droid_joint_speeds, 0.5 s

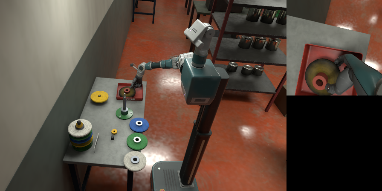R joints -14 57 5 68 76 -56 91, 389 -547 46, 50 58 -64, -20 -64 -74, 60, tips 17 7 124, 22 84 126, 5 81 127, -10 40 66, -21 39 60. Torso joints 855. Base. Camera 462 1032 1246, -9 -77 -63, -100 6 6

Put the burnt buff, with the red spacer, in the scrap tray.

[0.01, 0.07, -0.12, 0.09, -0.26, -0.03, 0.27, 0.38, 0.000, 0.000, 0.000, 0.001, 0.007, 0.001, 0.000, 0.000, 0.000, 0.000, 0.000, 0.000, 0.000, 0.000, 0.000, 0.000, 0.000, 0.000, 0.000]
